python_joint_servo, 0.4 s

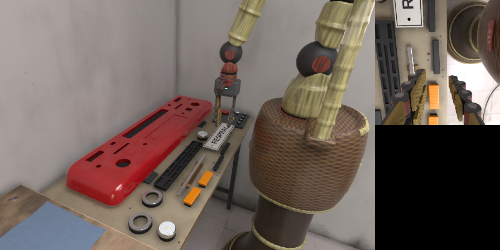R joints -13 -9 43 128 1 19 101, 315 67 1026, -1 0 -100, -100 -3 1, 34. Torso joints 368. Base. Camera 69 958 1471, 37 -81 -46, -90 -43 3
arm.servo_j([-0.225, -0.163, 0.750, 2.236, 0.012, 0.325, 1.759])
arm.gripper.move(0.034)
torso.move(0.368)
base.move(0.000, 0.000, 0.000)

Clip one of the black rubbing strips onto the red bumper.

arm.servo_j([-0.226, -0.173, 0.746, 2.239, 0.012, 0.332, 1.760])
torso.move(0.326)
